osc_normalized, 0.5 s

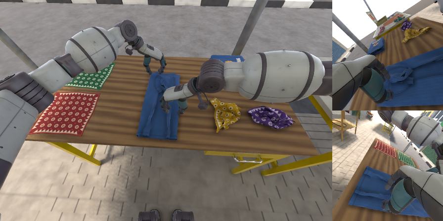R 541 -35 896, -2 0 -100, 35 94 -1, 35, tips 21 30 153, 30 86 154, 6 86 154. L 818 63 901, 0 0 -100, -21 98 0, 36, tips 21 -30 153, 30 -86 154, 6 -86 154. Base. Head 0 56. Camera 197 0 1407, 56 0 -83, 0 -100 0

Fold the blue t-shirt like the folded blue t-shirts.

[0.515, -0.253, 0.028, -0.004, -0.008, -0.488, 0.41, 0.000, 0.000, 0.000, 0.000, 0.000, 0.000, 0.000, 0.000, 0.000, 0.110, 0.163, 0.004, -0.005, -0.003, 0.432, 0.40, 0.000, 0.000, 0.000, 0.000, 0.000, 0.000, 0.000, 0.000, 0.000, 0.000, 0.000, 0.000, 0.000, 0.000]
